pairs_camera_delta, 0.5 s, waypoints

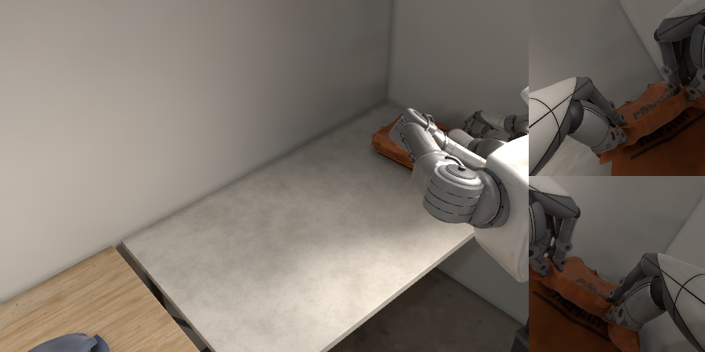R 730 -148 1908, -39 48 78, -62 -77 16, 1, tips 16 36 135, 26 54 136, 2 54 135, -12 51 131. L 636 -94 1850, -18 37 91, 52 82 -23, 0, tips 16 -38 135, 26 -54 136, 5 -56 137, -11 -51 131. Base. Camera 1195, -8 -80 -60

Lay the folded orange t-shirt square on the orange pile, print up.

R: position x=+19 y=+35 z=+4 rotation rx=-0.5 ry=+0.3 rz=-0.4 grip=-1 thumb thumb_x=+6 thumb_y=+44 thumb_z=-23 index index_x=-7 index_y=-24 index_z=-12 middle middle_x=+3 middle_y=-11 middle_z=-6 ring ring_x=+0 ring_y=+0 ring_z=+0 | L: position x=+19 y=+35 z=+4 rotation rx=-0.7 ry=+0.4 rz=-0.4 grip=-1 thumb thumb_x=+6 thumb_y=-42 thumb_z=-21 index index_x=-7 index_y=+24 index_z=-13 middle middle_x=+0 middle_y=+14 middle_z=-8 ring ring_x=+0 ring_y=+0 ring_z=+0 | base forward=+0 left=+0 turn_left=+0.0
